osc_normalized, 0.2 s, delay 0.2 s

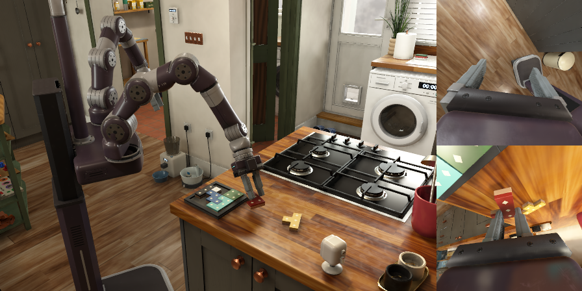R 429 -498 75, 3 -59 -80, 100 2 3, 26. L 348 373 141, 25 -25 -94, -43 -89 12, 94. Base. Camera -113 -1447 754, 36 84 -42, 91 -41 -3

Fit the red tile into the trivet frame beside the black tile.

[-0.075, 0.281, 0.009, 0.010, 0.005, 0.159, 0.66, 0.000, 0.002, -0.001, 0.000, 0.000, 0.000, -1.00, 0.000, 0.000, 0.000]
